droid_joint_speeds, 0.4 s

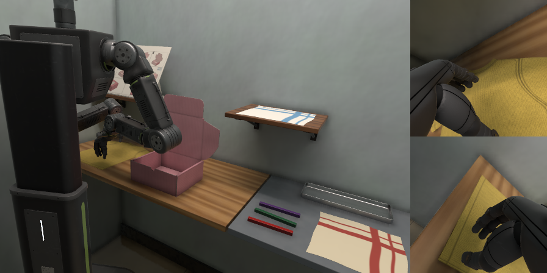R joints -9 32 -54 128 10 -59 1, 230 -9 63, 0 0 -100, 49 87 0, 28, tips 13 19 105, 18 60 105, 3 59 106, -10 60 102, -23 62 92. L joints 1 -6 -43 104 -28 -81 39, 408 -45 98, 0 0 -100, -100 0 0, 81, tips 13 10 103, 18 -89 104, 3 -90 105, -11 -90 102, -24 -88 86. Torso joints 849. Base. Camera -842 -570 528, 95 8 -29, 10 -99 7

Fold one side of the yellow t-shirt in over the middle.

[0.00, 0.00, 0.00, -0.01, 0.00, 0.01, 0.00, 0.65, 0.000, 0.000, 0.000, 0.000, 0.000, 0.000, 0.000, 0.000, 0.000, 0.000, 0.000, 0.000, 0.000, 0.000, 0.000, 0.11, 0.16, -0.09, -0.04, 0.28, 0.12, -0.11, 0.27, 0.000, -0.037, 0.003, 0.000, 0.040, 0.003, 0.000, 0.039, 0.000, 0.000, 0.040, 0.000, 0.000, 0.024, 0.012, 0.000, 0.000, 0.000, 0.000]
